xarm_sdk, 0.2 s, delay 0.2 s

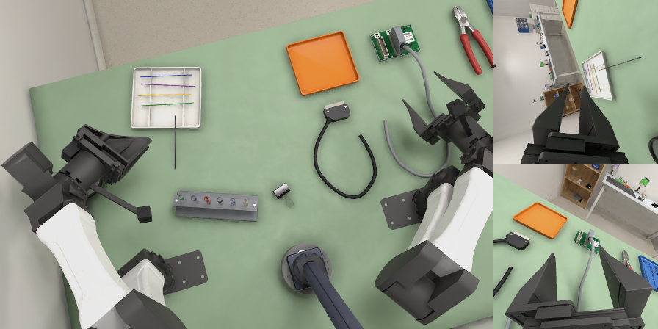R 275 -317 118, 91 17 -39, 36 -78 50, 75. L 302 241 150, 61 -67 -41, -12 44 -89, 24. Camera 50 108 934, 21 -5 -98, -27 -96 0
right.set_servo_cartesian([275.5, -317.2, 118.3, 127.5, -50.6, 70.2])
right.set_gripper_position(850)
left.set_servo_cartesian([301.6, 241.1, 149.7, -114.9, 10.6, -142.5])
left.set_gripper_position(272)

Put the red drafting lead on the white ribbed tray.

left.set_servo_cartesian([264.4, 211.8, 161.5, -118.7, 35.7, -170.4])
left.set_gripper_position(204)
